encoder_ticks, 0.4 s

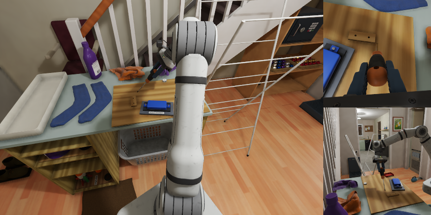R joints 37 29 84 40 79 49, 589 -222 152, 28 58 -76, 96 -20 20, 27. Torso joints 323. Camera -8 106 567, 60 -38 -70, -53 -85 0
2469,2382,3001,2506,2951,2603,27,323

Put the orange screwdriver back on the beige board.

2486,2416,3013,2550,2945,2754,25,323
